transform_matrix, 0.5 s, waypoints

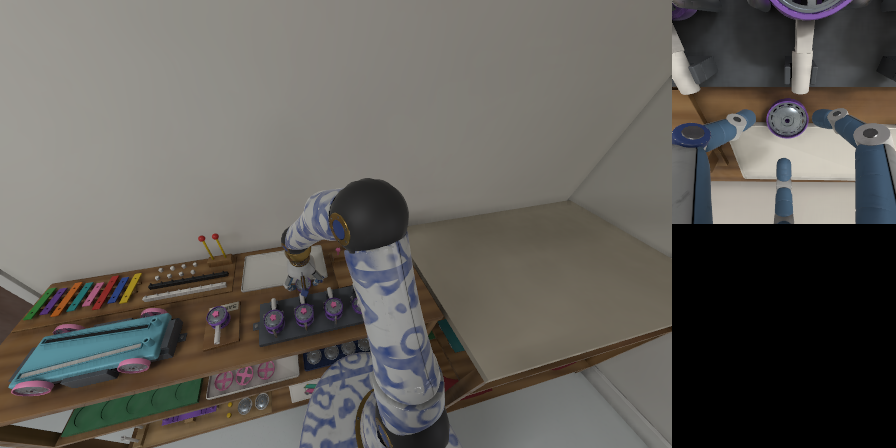R 489 141 835, 21 -1 -98, 49 87 10, 67, tips 0 -42 147, 36 21 147, -36 21 147. Base. Camera 22 132 1486, 73 -17 -66, -22 -98 0
matrix: -0.845 0.490 0.214 0.489 0.500 0.866 -0.008 0.141 -0.190 0.100 -0.977 0.835; gripper: 0.067; thumb: 0.000 -0.042 0.147; index: 0.036 0.021 0.147; middle: -0.036 0.021 0.147
base: 0.000 0.000 0.000

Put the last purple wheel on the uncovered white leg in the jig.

matrix: -0.842 0.487 0.232 0.495 0.499 0.867 -0.010 0.144 -0.206 0.107 -0.973 0.800; gripper: 0.065; thumb: 0.000 -0.041 0.147; index: 0.035 0.020 0.147; middle: -0.036 0.020 0.147
